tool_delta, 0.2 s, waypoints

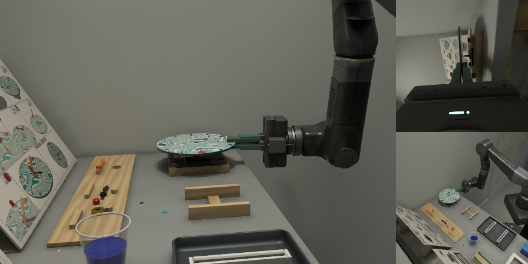R 71 221 836, -100 0 2, 0 100 0, 3. Camera 275, -1 23 97, 100 3 0

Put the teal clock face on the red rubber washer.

R500506500500500500497
